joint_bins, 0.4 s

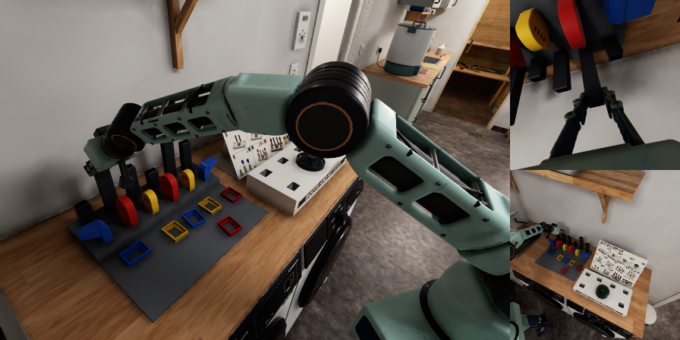R joints -58 56 -10 60 -20 21 36, 586 639 185, 60 43 -67, -59 81 0, 33. Torso joints 425. Base. Camera -52 450 604, 76 -29 -58, -29 -95 9

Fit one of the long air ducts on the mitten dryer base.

132 115 136 123 130 146 117 0 128 128 128 128
